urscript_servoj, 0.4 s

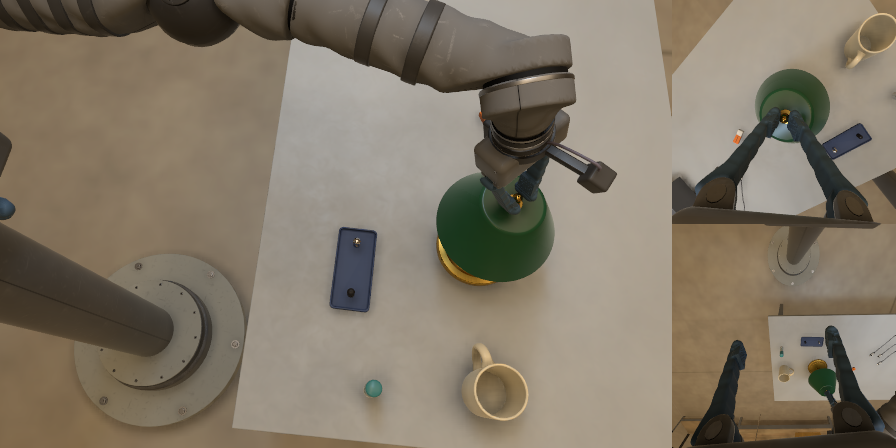R joints 131 31 -80 108 -96 135 -155, 327 -94 521, 0 0 -100, -19 98 0, 124. L joints 99 4 -121 22 -86 84 -55, 805 168 238, 29 -3 -96, -70 -69 -19, 13. Camera 601 -130 874, -6 33 -94, 99 13 -1
servoj([2.2851, 0.5467, -1.3898, 1.8763, -1.6675, 2.3544, -2.7007]) # right
rq_move(0) # right
servoj([1.7253, 0.0661, -2.1108, 0.3910, -1.4951, 1.4631, -0.9625]) # left
rq_move(229) # left

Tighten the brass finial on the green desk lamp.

servoj([1.7254, 0.0665, -2.1111, 0.3928, -1.4955, 1.4621, -0.9550]) # left
rq_move(198) # left
